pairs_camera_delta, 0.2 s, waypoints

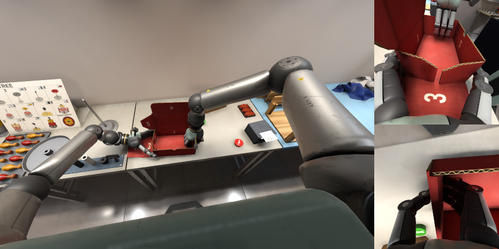R 39 110 730, -1 62 79, -100 6 -6, 14, tips 0 -11 144, 23 20 146, 0 21 146, -23 20 146. L -178 103 716, 94 14 30, 10 74 -67, 126, tips 0 84 140, 23 -77 145, 0 -76 146, -23 -76 145. Base. Head -9 52. Camera 666, 0 -62 -79

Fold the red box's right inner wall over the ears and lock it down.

R: position x=-1 y=+0 z=+0 rotation rx=+0.1 ry=-0.1 rz=+0.1 grip=-14 thumb thumb_x=+0 thumb_y=+21 thumb_z=-11 index index_x=+0 index_y=-12 index_z=-3 middle middle_x=+0 middle_y=-10 middle_z=-3 ring ring_x=+0 ring_y=-12 ring_z=-3 | L: position x=+0 y=+0 z=+0 rotation rx=-0.1 ry=+0.0 rz=+0.0 grip=-1 thumb thumb_x=+0 thumb_y=-2 thumb_z=+1 index index_x=+0 index_y=+1 index_z=+0 middle middle_x=+0 middle_y=+1 middle_z=+0 ring ring_x=+0 ring_y=+1 ring_z=+0 | base forward=+0 left=+0 turn_left=+0.0 | head pan=+0.1 tilt=+0.0
